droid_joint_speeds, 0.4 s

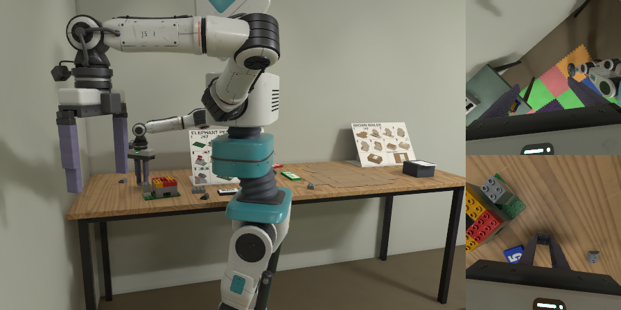R joints 68 22 -74 48 70 -82 -56, 602 -231 812, 0 -1 -100, 99 -15 0, 31. L joints 54 130 -55 106 113 -89 -18, 186 597 1091, 0 0 -100, 0 -100 0, 128. Torso joints 400. Base. Camera -221 1113 1257, 26 -95 -20, -96 -27 1

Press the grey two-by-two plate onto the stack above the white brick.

[0.04, 0.15, 0.07, 1.02, -0.01, -0.39, 1.86, 1.00, 0.00, 0.00, 0.00, 0.00, 0.00, 0.00, 0.00, 0.00, -0.001, 0.000, 0.000, 0.000]
